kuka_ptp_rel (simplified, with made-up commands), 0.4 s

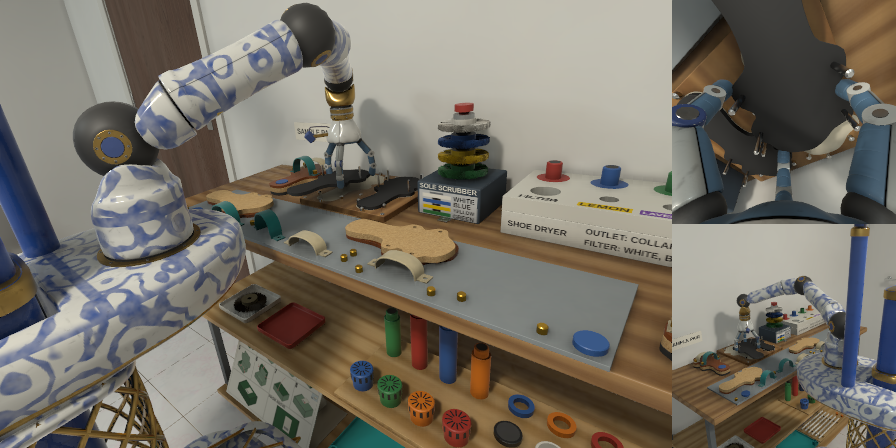R joints -151 -67 -116 78 -60 72 13, 615 47 63, -1 0 -100, 90 43 -1, 122, tips 0 -69 148, 60 34 147, -59 33 147. Torso joints 542. Base. Camera -159 -640 370, 66 64 -40, 66 -74 -10

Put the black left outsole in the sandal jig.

PTP_REL {A1 -11.31, A2 -9.29, A3 0.95, A4 -27.41, A5 -2.67, A6 8.61, A7 -23.82}
GRIP(106.8)
